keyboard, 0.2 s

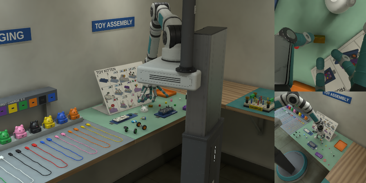R 90 753 2196, 0 100 0, -51 0 86, 46, tips 0 -31 147, 112 -37 130, 18 25 146, -18 25 147, -113 -37 129. Base. Camera 811, 0 30 95, 100 0 0

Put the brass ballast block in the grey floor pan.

> a1 f1 w1 q17
